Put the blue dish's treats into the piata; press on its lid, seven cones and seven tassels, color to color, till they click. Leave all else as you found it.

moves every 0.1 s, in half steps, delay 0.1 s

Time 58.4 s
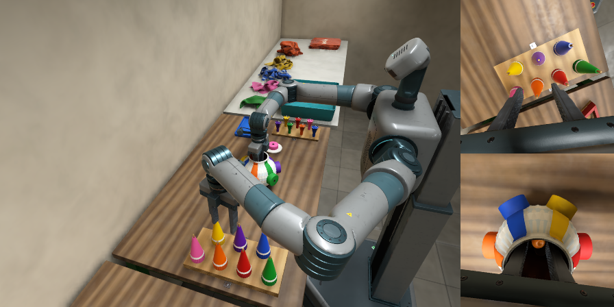C536 R525715512500600500546500589038e569649585 L489683405500600500582500442062e545624341

hold
hold
hold
R503496501e500494500 L503494501
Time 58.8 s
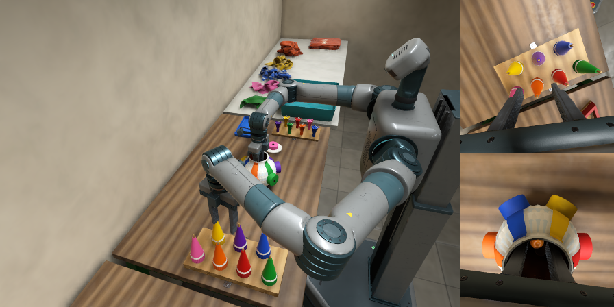C536 R525715512500600500546500589038e569649585 L489683405500600500582500442062e545624341

R503486501e499484498 L503484501e497486503
R503470501e499468498 L503470501e497470503
R503452501e499454498 L504452500e497456503
R503436501e499442498 L504436500e497444503
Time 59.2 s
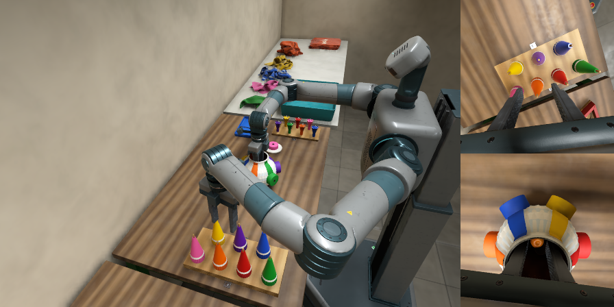C536 R525714512500600500546500589038e569646585 L489681405500600500582500442062e545622341

R503428501e499436498 L504428500e495438504
R503430501e499438498 L503430501e496438506
R503440501e499444498 L503438503e496442506
R503444501e499450498 L503442501e495448504
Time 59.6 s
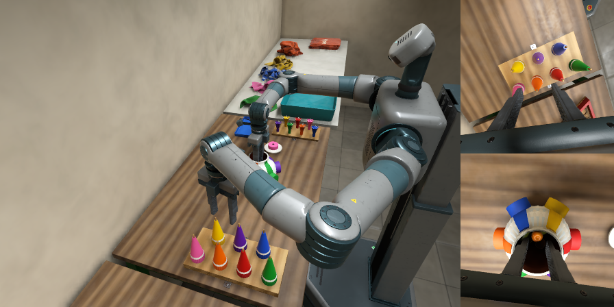C536 R525703512500600500546500589038e569636585 L489671405500600500582500442062e545612341

R503446501e499450498 L503444501e495448504
R503446501e499448498 L503444501e497446503
R503452501e499452498 L503452501e497448503
R503466501e499464498 L503466501e497458503
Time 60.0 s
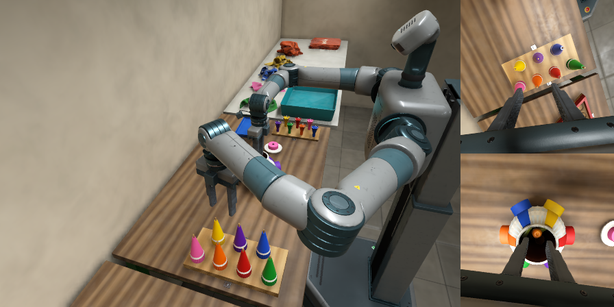C536 R525693512500600500546500589038e569625585 L489660405500600500582500442062e545601341

hold
L503492501
hold
hold
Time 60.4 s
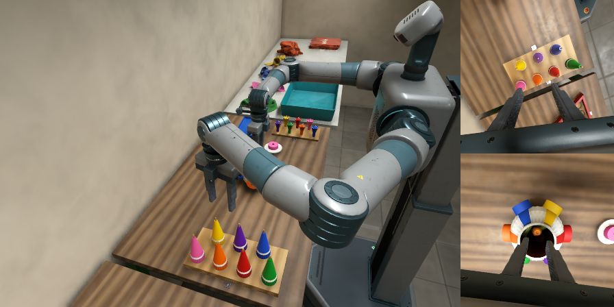C536 R525690512500600500546500589038e569623585 L489658405500600500582500442062e545598341

hold
hold
R510486515500488500500
R518480536500474500500
R532490574498446501500
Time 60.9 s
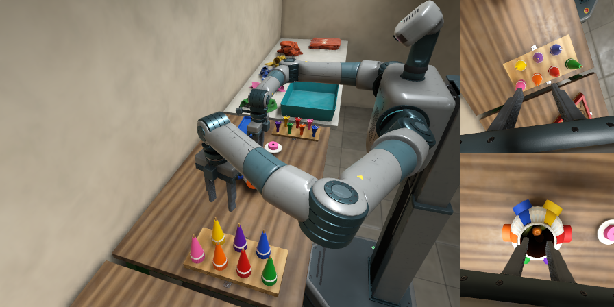C536 R525689513500600501544500590038e570622587 L489658405500600500582500442062e545598341

R546508607498422501536
R555526631499404498500
R561536642500396500500
R562542643500392500500
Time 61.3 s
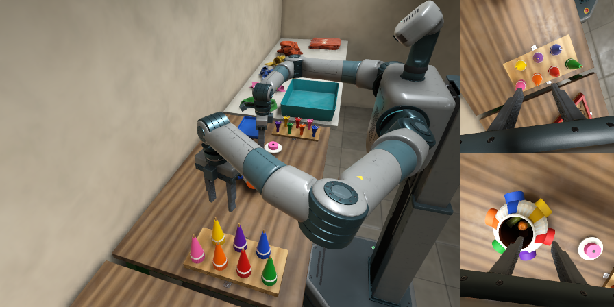C536 R531690527499600500509500600074e578622598 L489658405500600500582500442062e545598341

R562544643500392500500e611508597
R561544642500392500500
R559544642500392500500
R560548638500396500500
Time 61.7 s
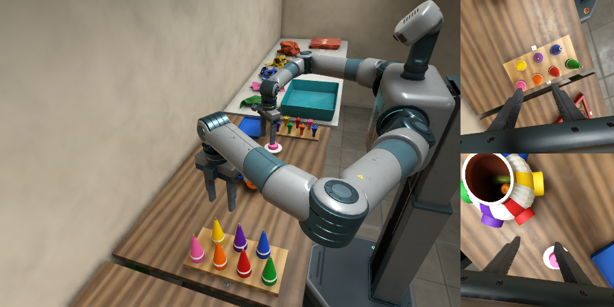C536 R541698554499600499443500582074e602624619 L489658405500600500582500442062e545598341

R557550630502402499500
R545550603502422499500
R531542572500444500500
R519528540500468500500
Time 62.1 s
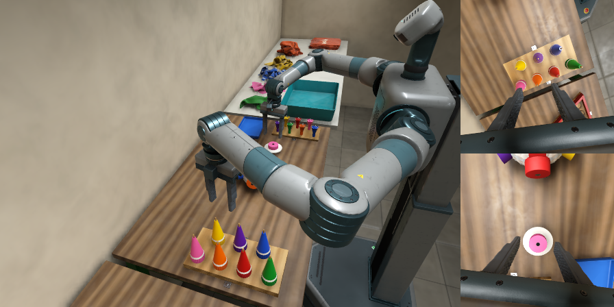C536 R549706572500600499412500547074e615626626 L489657405500600500582500442062e545598341

hold
R504504505
hold
hold
